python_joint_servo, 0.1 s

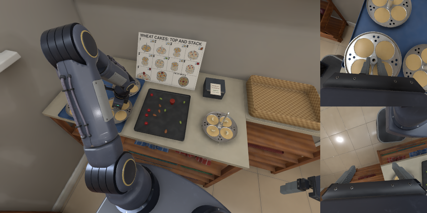R joints 8 -20 -3 126 -22 71 -4, 243 -314 266, 0 0 -100, 0 100 0, 110. L joints 20 30 -10 110 -57 45 -48, 351 468 75, -17 37 -91, 91 42 0, 19. Torso joints 515. Base. Head 27 54. Camera 37 34 739, 52 27 -81, 45 -89 0
right.servo_j([0.136, -0.342, -0.045, 2.199, -0.380, 1.244, -0.062])
right.gripper.move(0.110)
left.servo_j([0.348, 0.524, -0.179, 1.915, -1.000, 0.780, -0.840])
left.gripper.move(0.019)
torso.move(0.515)
base.move(0.000, 0.000, 0.000)
head.move(0.471, 0.942)

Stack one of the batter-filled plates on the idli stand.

right.servo_j([0.136, -0.342, -0.046, 2.200, -0.380, 1.243, -0.063])
left.servo_j([0.209, 0.469, -0.122, 1.974, -0.985, 0.877, -0.802])
left.gripper.move(0.011)
